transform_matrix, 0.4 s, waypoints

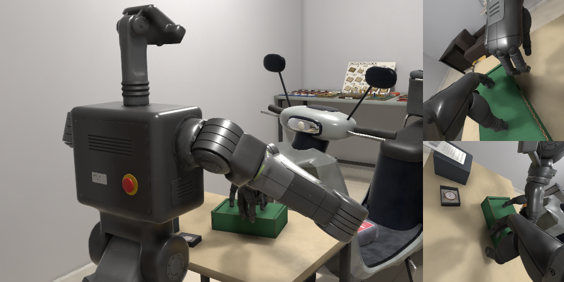R 359 -85 867, -4 -8 -100, 58 81 -9, 29, tips 15 24 124, 24 68 125, 6 69 125, -10 40 65, -21 39 59. L 464 -16 857, 1 -3 -100, -26 97 -3, 90, tips 15 8 123, 24 -98 125, 6 -97 125, -10 -41 66, -21 -39 59. Base. Camera -787 -795 1407, 79 58 -22, 58 -81 -4
right matrix: -0.812 0.583 -0.043 0.359 0.584 0.808 -0.078 -0.085 -0.010 -0.089 -0.996 0.867; gripper: 0.029; thumb: 0.015 0.024 0.124; index: 0.024 0.068 0.125; middle: 0.006 0.069 0.125; ring: -0.010 0.040 0.065; little: -0.021 0.039 0.059
left matrix: -0.966 -0.257 0.012 0.464 -0.258 0.966 -0.030 -0.016 -0.004 -0.032 -0.999 0.857; gripper: 0.090; thumb: 0.015 0.008 0.123; index: 0.024 -0.098 0.125; middle: 0.006 -0.097 0.125; ring: -0.010 -0.041 0.066; little: -0.021 -0.039 0.059
base: 0.000 0.000 0.000

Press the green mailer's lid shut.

right matrix: -0.906 0.422 -0.029 0.378 0.423 0.902 -0.085 -0.113 -0.010 -0.089 -0.996 0.887; gripper: 0.030; index: 0.024 0.069 0.125
left matrix: -0.967 -0.254 0.010 0.464 -0.254 0.967 -0.032 -0.016 -0.002 -0.034 -0.999 0.849; gripper: 0.075; thumb: 0.017 0.002 0.125; ring: -0.010 -0.041 0.065
